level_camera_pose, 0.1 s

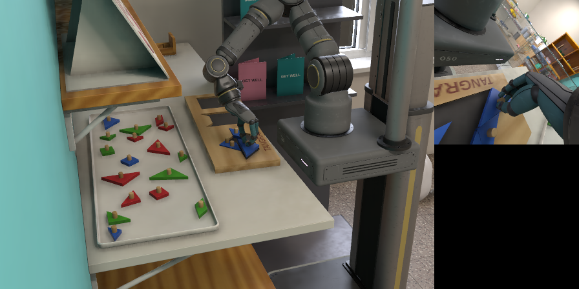R 64 687 1411, 2 100 -3, 65 -4 -76, 7, tips 13 28 104, 20 47 105, 6 48 105. Base. Camera 736, -1 44 90, 100 3 0
R516672603502600497565496424007t500500500i500500500m500500500 B500500500

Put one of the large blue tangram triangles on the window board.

R516674603502600497565496424005t500501500
